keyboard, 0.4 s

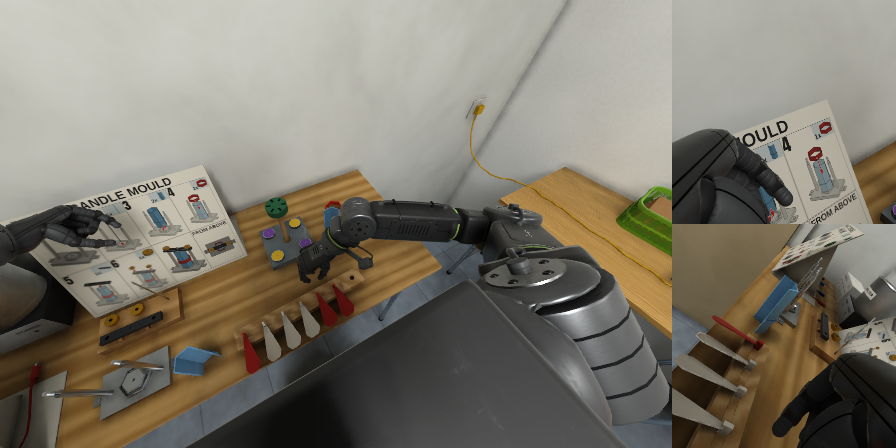R -53 521 219, -5 100 -7, -95 -7 -31, 8, tips 13 25 104, 13 54 105, 5 37 62, -9 34 56, -17 33 50. L -438 362 244, 53 82 21, 26 7 -96, 16, tips 13 -19 105, 13 -60 106, 5 -36 62, -9 -33 56, -18 -33 50. Base. Head -27 54. Camera 655, 0 81 59, 100 0 0

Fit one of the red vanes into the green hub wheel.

R> d2 f38 s7 i4 q7 l1 L> x1
